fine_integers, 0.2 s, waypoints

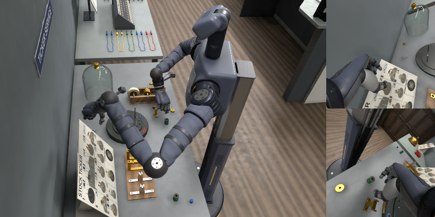R 233 -135 99, 0 0 -100, -51 86 0, 23, tips 15 20 124, 15 74 125, 6 43 75, -10 40 66, -21 39 59. L 540 216 332, 0 0 -100, -87 50 0, 23, tips 15 -21 124, 15 -73 125, 6 -44 74, -10 -41 66, -21 -39 60. Base. Camera 251 1100 1311, -1 -72 -70, -99 -7 8
23345,-13479,9854,8236,-30313,6,2349,1518,2012,12395,1544,7377,12477,628,4344,7464,-1004,3998,6648,-2137,3892,5944,53998,21570,33237,15762,-27172,76,2266,1524,-2054,12429,1527,-7282,12537,615,-4358,7422,-966,-4058,6627,-2136,-3924,5979,0,0,0

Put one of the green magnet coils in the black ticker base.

21138,-11580,7345,9288,-30006,6,2377,1530,1980,12400,1540,7395,12479,627,4346,7475,-1055,4028,6611,-2110,3891,5938,54011,21576,33222,15768,-27164,76,2298,1499,-2005,12501,1514,-7304,12538,609,-4343,7479,-976,-4067,6582,-2156,-3870,5911,-5,-1,6
